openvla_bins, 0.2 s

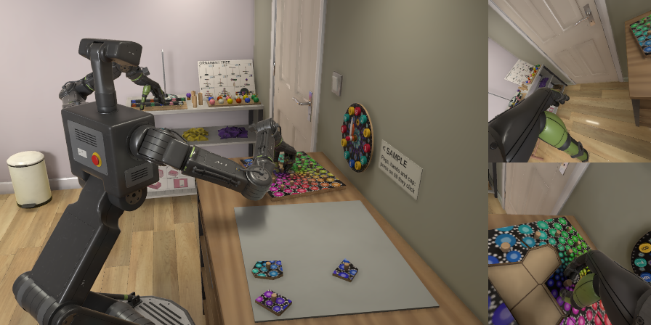R 152 24 1725, -1 92 39, 77 -25 59, 25, tips 15 27 124, 23 66 125, 6 67 126, -10 40 64, -21 39 58. L -394 -249 1855, 0 92 40, -64 30 -71, 96, tips 15 12 123, 21 -106 124, 4 -106 125, -13 -107 122, -28 -104 102. Base. Camera 748, 0 -92 -40

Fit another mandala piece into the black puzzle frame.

128 125 127 128 128 128 67 128 128 128 128 128 128 128 128 128 128 128 129 128 128 129 128 128 128 128 128 128 255 128 128 128 128 128 128 128 128 128 128 128 128 128 128 128 128 128 128
